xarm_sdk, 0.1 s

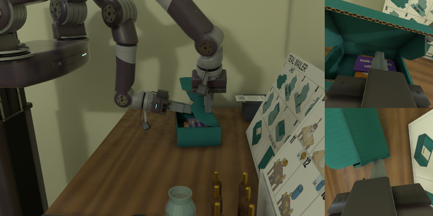R 560 2 936, 0 40 -92, 100 1 0, 0. L 492 98 897, 98 6 -20, 8 -99 7, 0. Base. Camera 565 -874 1225, -16 94 -31, 99 15 -4
right.set_servo_cartesian([559.7, 1.7, 936.3, 179.9, -23.3, 90.6])
right.set_gripper_position(0)
left.set_servo_cartesian([492.1, 97.9, 896.5, 161.1, -77.5, 22.9])
left.set_gripper_position(0)
base.move(0.0, 0.0, 0.0)

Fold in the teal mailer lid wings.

right.set_servo_cartesian([557.4, 13.9, 933.3, 180.0, -24.2, 90.1])
left.set_servo_cartesian([491.9, 97.7, 896.7, 163.2, -77.5, 19.8])
base.move(0.2, 0.1, 0.0)
